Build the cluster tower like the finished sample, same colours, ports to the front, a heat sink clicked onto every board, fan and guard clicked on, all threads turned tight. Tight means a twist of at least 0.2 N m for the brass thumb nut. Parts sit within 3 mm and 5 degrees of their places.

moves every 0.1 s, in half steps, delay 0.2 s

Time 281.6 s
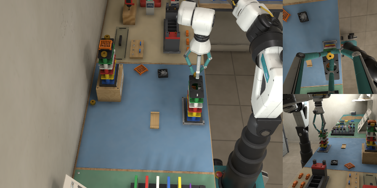C549 R555775508500600500572500431019t500485698i516499697m491513697e574704593

R497496495500600500500
R495496495500596500500t501513495i480513496
R495498495500568500500
Rt501513495i486517498
Rt500514496i488503497m513481494
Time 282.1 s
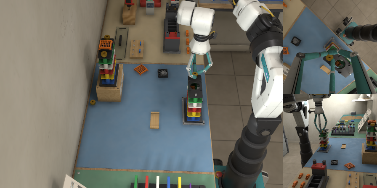C549 R555775508500600500516500401017t500486698i510494695m492516697e574702593

R498500500502504500500i496481495m517487493
Ri500478496m515490495
Rt500515495i497482495m508491496
Rt500513497i493503499m498495502
Rt500508498i496503500m496497502
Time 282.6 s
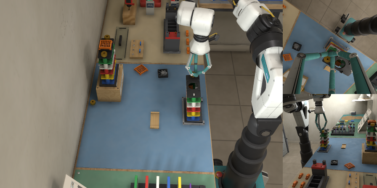C549 R555775508500600501499501400006t500488697i504495694m504508693e574702593

Rt500502499i499500500m499498500
Rt500498499i501498499m500499499
Rt500498499i502498499m499500499
Rt500498500i502500500m497501500
Rt500498500i502501500m495501501
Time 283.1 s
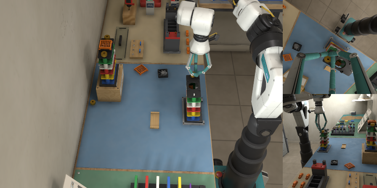C549 R555775508500600500499500400006t500487697i505496694m505509693e574702593

Rt500494501i506505501m487503503
R499498498t500489501i513513503m477507506
Rt500491501i512514504m471509508
Rt500497501m469508508
Ri502504502m484497503
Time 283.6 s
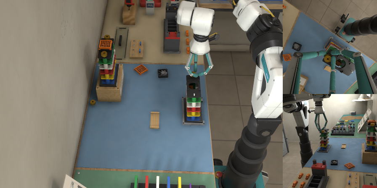C549 R555775508500600500499500400019t500479698i514502696m501512692e574702593

Rm500494500
Rm506495500
Rm506498499
hold
hold
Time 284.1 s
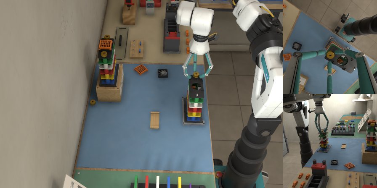C549 R554775508500600500500500400038t500476699i521512699m476513700e574702593

R503498497500480500500t500501500i498499500m502499500
R503498497500458500500t500506499i491495498m508495498
R505498497500430500500t500501500i499499500m501500500e515504508
R505498497500414500500t500506499i493496498m507496498
R507498498500404500500t500498501i503501501m497502501
R505498497500400500500
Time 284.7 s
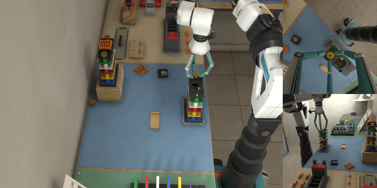C549 R555775508500600500526500403029t500479699i518511699m482510698e574703593

R504500499500398500500i504502501
R505500497500404500500e512512509
R505498497500436500500i501500500
R505498497500474500500t500503500i497498500m502499500
Rt500505500i495497500m504498500
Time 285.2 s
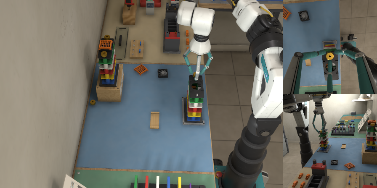C549 R555775508500600500583500444033t500477700i520512700m480511699e574704593

R503498497500504500500t500505500
Rt500504500i496498500m503498501
Rt500502499i498499499m501500500
Rt500507497i493496497m506496497
Rt500513495i485492494m514492494
Rt500517494i480489492m519489492
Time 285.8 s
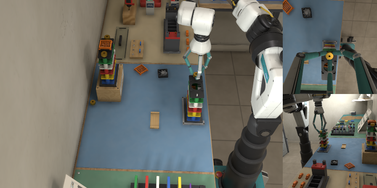C549 R556775508500600500586500448021t500483699i514508699m485509699e574704593

Rm518489493
Rt500513496i486490494m514491495
Rt500511497i489491496m511493496
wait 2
R501498496500520500500
R499498496500536500500
R499498496500534500500
Rm509491496
Ri486493494m508490496
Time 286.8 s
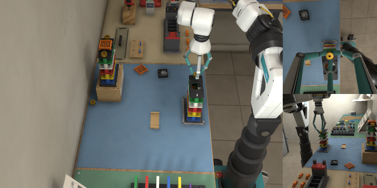C549 R555775508500600500579500438019t500483699i514507699m487510698e574704593

Rt500512496i484493494m509488496
Rt500514496i482492493m511487495
R501496496500504500500t500516495i479491492m513485494
R501496496500520500500
R499498496500536500500
R499498496501534502500m512484494
Ri477492492m510483494
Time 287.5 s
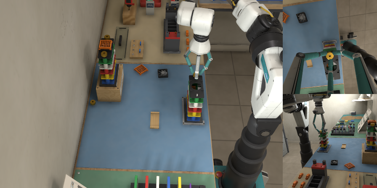C549 R555775507501600500574499433019t500484699i515507699m488510698e574704593

Ri477494492m509482494
R501498496500502500500m508481494
Ri476495492m508480494
R501498496500504500500i475495491m507480494
R500496498500518500500
R499496498500530500500i475496491m507479494e517494508
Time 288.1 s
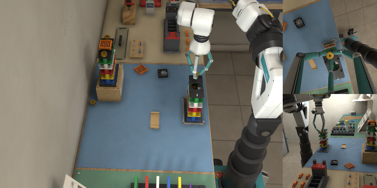C549 R555775507500600500563500423019t500484699i516505699m490511698e573704593

R499498498500528500500
Rt501515495i474498491m506477494
R501498496
Rt501513495i472498491m512498496
Rt501511496i475495491m506512501
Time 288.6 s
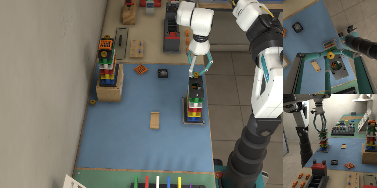C549 R555775508500600500552500415018t500486698i517507699m488492695e574702593

Rt501507497i482496494m500505501
Rt500502499i494498498m501502500
Rt500499500i500499500m500498499
Rt500499500i500501500
Rt500499500i500502500m499500500
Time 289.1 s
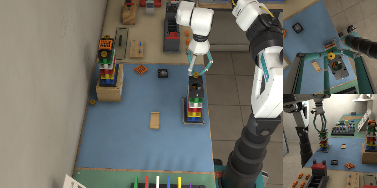C549 R554775508500600500551500414019t500486698i518507699m489491695e573702593

Rt500499500i501502500m498502500
Rt500496500i504503500m493507502
Rt500492501i504504500m491514504
Rt500492501i501503500m493515504
Rt500497501m496512503
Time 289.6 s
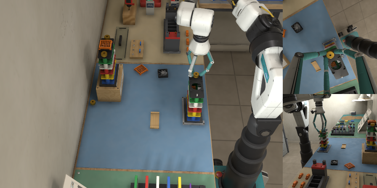C549 R555775507500600500551500414028t500480698i522510700m484495696e573702592

Rm499507501
Rm499504500
hold
Rm500501500
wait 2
R502498499500484500500t500502500i497499500m502500500
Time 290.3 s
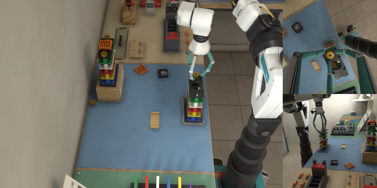C549 R555775507500600500551500414037t500475700i522512700m479512699e573702593

R502498499500464500500t500509498i489494497m510495497
R504498499500442500500t500502499i497499499m502499499
R506498499500426500500t500498501i502501501m498501501
R506498499500416500500t500496501i504502501
R506498499500420500500i502501501
R504498499500448500500
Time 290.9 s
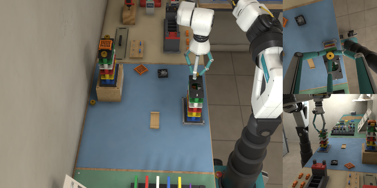C549 R555775507500600500573500432029t500478699i518511699m482510698e574704593

R502498499500480500500t500502500i498499500m502499500
Rt500508500i493496500m507496500
Rt500502499i497498499m502498499
Rt500508497i489493496m511494496
Rt500513495i483490493m518490493
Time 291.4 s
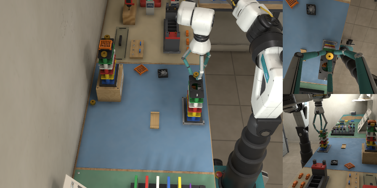C549 R555775508500600500592500460026t500481699i517510700m483510699e574705594

Rt500511497i486492495m515491495
Rt500512497i484492494m517490494
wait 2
R501498494500540500500e510496502
R500498492500572500500
R500496492500570500500
R499498494500540500500t500512496i479495493m515486493
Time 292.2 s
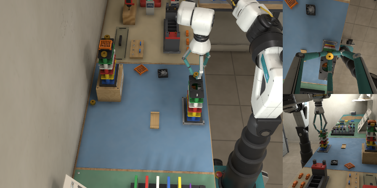C549 R555775508500600500590500456019t500484698i514507698m486509699e574705594

Rt500515495i474496491m514483493
Rt500517494i470495489m515481491
Rt500518494i469493489m515480491
R501498496500504502500i470492489m515479491
R501496496500516502500
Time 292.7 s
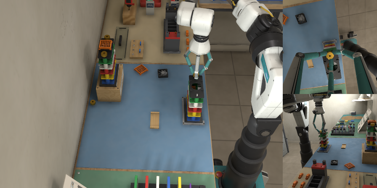C549 R555775507501600500572499431019t500484698i516506699m490511698e573704593

R499496496500530500500
R499498496500528500500m514478491
hold
Rt501518494i470494489m511476491
R500496498
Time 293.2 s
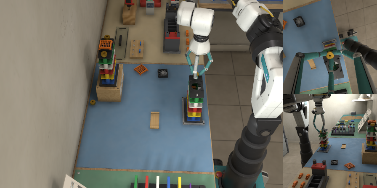C549 R555775507500600500564499423018t500484698i516506699m492511698e573704593

Ri468495488m510475491
Rt501522492i464492485m514472489
R500498498502506500500t501526489i458489481m519468484
R500498498502510500500t501527489i457489480m520467484
R500496498500520500500t501527489m520466484
R499496498500528500500t501527489m519465484
R499496498500536500500t501527489
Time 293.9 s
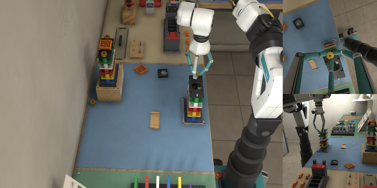C549 R555775507500600500561500421018t500484698i516506699m492511698e573704593

R500498498500536500500t501527489i457490480m517463483
R500496498500528500500t501527489i457492481m516462484
Rt502527489i455493481m514461484e517500508
Rt502527489i455494480m513460484
Rt502527489i454495480
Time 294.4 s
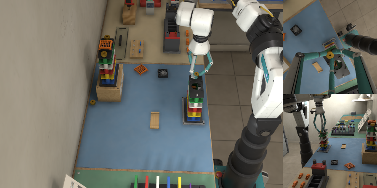C549 R555775507500600500544500410018t500484698i517505699m495512697e573704593

Rt502527489
Rt502527489i454496480
Rt502527489
Rt501514495i478493492m508479493
Rt500501500i500499500m500500501
Rt500499500i500501500m499501500
Rt500499500i500502500m498500500
R502498499t500498500i500502500m497499500
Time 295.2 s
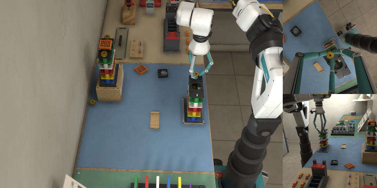C549 R555775507500600500542500409021t500483698i519504699m495513698e573703593

Rt500498500i501502500m497500500
Rt500494501i503504500m489500501
Ri502505500m487499501
Rt500497501i501504500m491498501
hold
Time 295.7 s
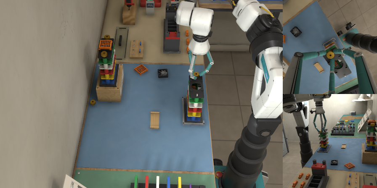C549 R555775507500600500541500409029t500479699i521508699m489515698e574703593

Ri500501500m499499500
hold
Rm499500500
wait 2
R501478496
R498458491501496502500t500501500i498500500m501499500
R477444474501482502500t500505499i494498499m505497499
R454446452503464503500t500501500i499500500m501499500
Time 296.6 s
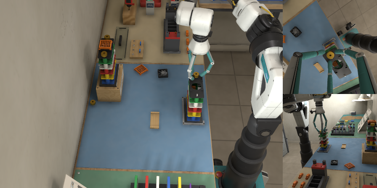C549 R555775507501600500541500409037t500476700i522512699m479513699e574703593

R432464434506444501500e419464443
R418484429508430502500e412472431
R416500432508422502500e419488435
R416508441508420502500e430498440
R418514449508420502500
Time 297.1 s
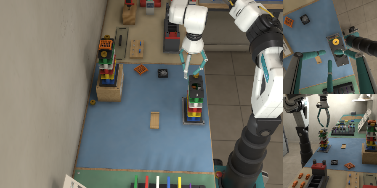C549 R544766499499600502564503423033t500477699i520512699m480512699e560695583

R420516456508418502500
R425518461508418500500
R426518466510418500500
R427520470511420498500
R428520472511420498500e468508461
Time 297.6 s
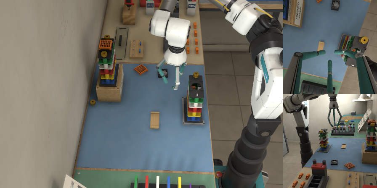C549 R526769489496600507596505473033t500477699i520512699m480512699e546696570

R431522477511420497500
R432520482511418497500
R436522484513418497500
R435522486514418495500
R437522489514420495500
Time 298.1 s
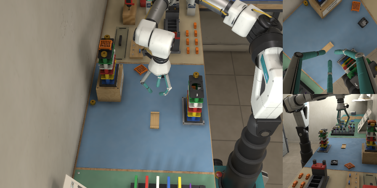C549 R510773484494599512595502532033t500477699i520512699m480512699e538698560

R436520493514420493500
R437522495514420493500
R436524499514420491500
R438524500515420489500e486504474
R437524503517420490500e486508474
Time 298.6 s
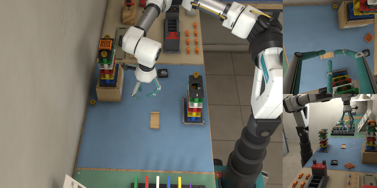C549 R496778483490598517560492579033t500477699i520512699m480512699e533701553

R437524503517420490500e487508476
R437526507517420490500e487510476
R436526509517422488500e487512476
R435526513518422486500
R434528517520422484500
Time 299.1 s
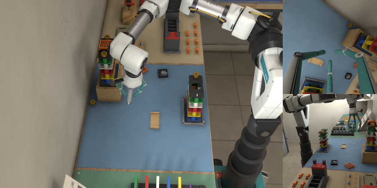C549 R481784484487597522506479598033t500477699i520512699m480512699e529703547

R432528518520422484500
R430530524520422484500
R430532526520422484500
R428536534521422482500
R426536536521422482500
